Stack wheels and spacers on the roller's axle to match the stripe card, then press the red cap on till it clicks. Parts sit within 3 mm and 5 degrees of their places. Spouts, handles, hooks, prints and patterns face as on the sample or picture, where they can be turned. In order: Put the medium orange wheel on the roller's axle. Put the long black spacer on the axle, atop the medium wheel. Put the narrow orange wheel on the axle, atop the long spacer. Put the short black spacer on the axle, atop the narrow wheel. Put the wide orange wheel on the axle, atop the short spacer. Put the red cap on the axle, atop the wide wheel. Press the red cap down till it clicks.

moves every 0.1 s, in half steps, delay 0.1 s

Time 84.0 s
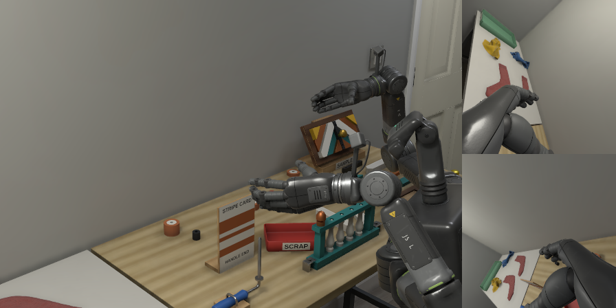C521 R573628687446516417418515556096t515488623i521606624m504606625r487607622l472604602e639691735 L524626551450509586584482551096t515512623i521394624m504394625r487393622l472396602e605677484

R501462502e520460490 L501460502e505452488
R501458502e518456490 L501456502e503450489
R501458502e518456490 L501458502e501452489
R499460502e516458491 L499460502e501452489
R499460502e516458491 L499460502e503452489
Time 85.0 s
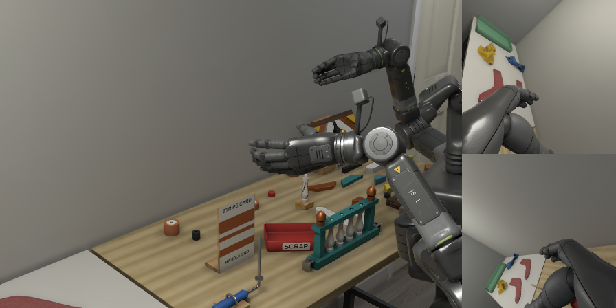C521 R573607687446516417418515556096t515488623i521606624m504606625r487607622l472604602e648668730 L524605551450509586584482551096t515512623i521394624m504394625r487393622l472396602e606651479

R499458502e510454493 L499454502e498450492
R497460503e510456493 L499458502e500452494
R497458503e510454493 L497458503e498452494
R497456505e508452493 L497456505e496452495
R497460505e509456495 L497458503e496454495
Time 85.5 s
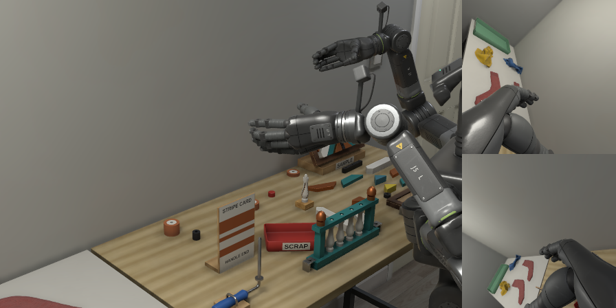C521 R573596687446516417418515556096t515488623i521606624m504606625r487607622l472604602e651657729 L524594551450509586584482551096t515512623i521394624m504394625r487393622l472396602e606639477

R497462505e509458495 L497460503e498456494
R497460503e509454495 L497458505e496454495
R499458502e509452495 L497456505e496452495
R497456505499500498500e507450496 L497454505e495450497
R497456505e507452496 L497456503e495452497
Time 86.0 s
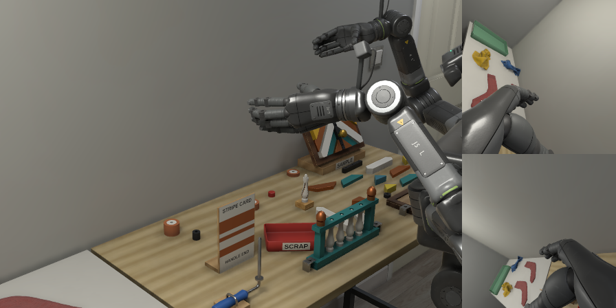C521 R573586687446516417418515556096t515488623i521606624m504606625r487607622l472604602e653646727 L523584551450509586584482551096t515512623i521394624m504394625r487393622l472396602e605627476

R497458505e508452498 L497458503499500498500e497454497
R497464503e510460499 L497462503e497458497
R499470502e512464499 L499468504e499464496
R499480502e508474500 L499478504
Re506488500
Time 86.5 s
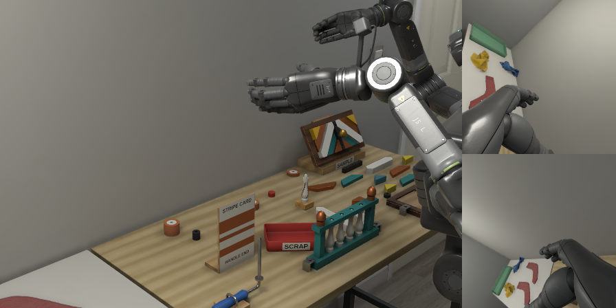C521 R572576687447517417418516556096t515488623i521606624m504606625r487607622l472604602e656634727 L523574552450509586584481551096t515512623i521394624m504394625r487393622l472396602e604615475

hold
hold
hold
B500501505
B501503515
B502506528
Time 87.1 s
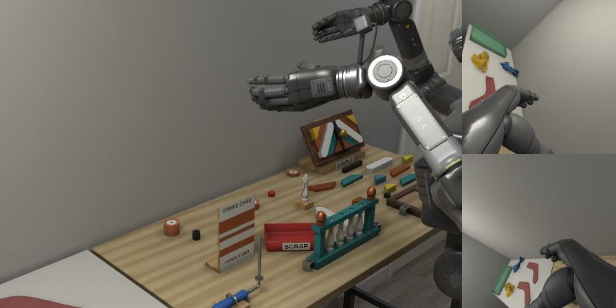C521 R570576686448517416418516554096t515488623i521606624m504606625r487607622l472604602e653633726 L524574550449510585583481552096t515512623i521394624m504394625r487393622l472396602e606615474

B503509541
B503512553
B504513563
B504515570
B504516574
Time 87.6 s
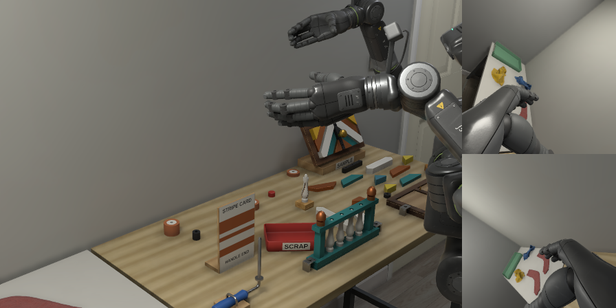C521 R552576668464517408409516539096t515488623i521606624m504606625r487607622l472604602e630633723 L530574525434510575573481566096t515512623i521394624m504394625r487393622l472396602e621615466

B504516575
B504516576
B504516572
B504515566
B503513558
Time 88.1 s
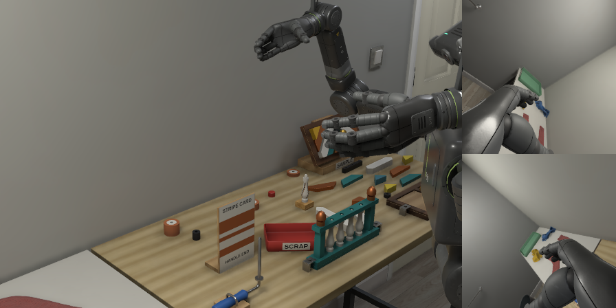C521 R529576630493517402402516510096t515488623i521606624m504606625r487607622l472604602e584633704 L550574487415509552550481585096t515512623i521394624m504394625r487393622l472396602e658615458

B503510549
B502507537
B501505524
B501502510
hold
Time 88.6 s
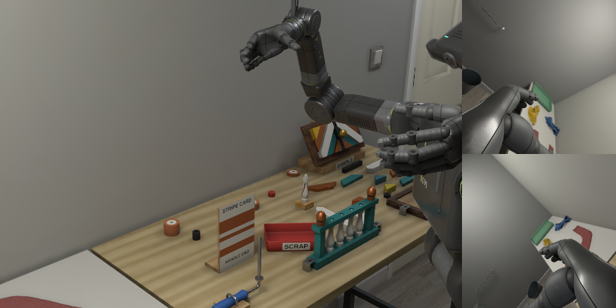C521 R523576613505517402401516498096t515488623i521606624m504606625r487607622l472604602e569633694 L562574474409509541539481590096t515512623i521394624m504394625r487393622l472396602e672615458

hold
hold
hold
hold
E494501
